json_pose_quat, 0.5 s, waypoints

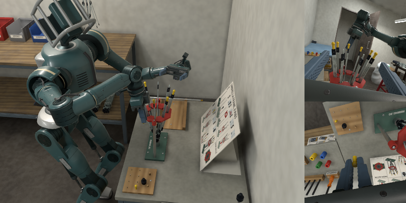R 474 -192 330, 22 -6 -97, -18 98 -10, 10. L 501 160 344, -14 -96 23, -99 15 1, 100. Base. Camera 828 -1162 1149, -25 78 -58, 95 30 -2
{"right": {"position": [0.474, -0.192, 0.330], "rotation": [0.109, -0.097, 0.988, -0.042], "gripper": 0.010}, "left": {"position": [0.501, 0.160, 0.344], "rotation": [0.597, 0.408, -0.467, 0.509], "gripper": 0.100}, "base": [0.000, 0.000, 0.000]}

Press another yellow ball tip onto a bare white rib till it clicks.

{"right": {"position": [0.497, -0.083, 0.403], "rotation": [0.092, -0.100, 0.989, -0.066], "gripper": 0.000}, "left": {"position": [0.501, 0.161, 0.344]}}
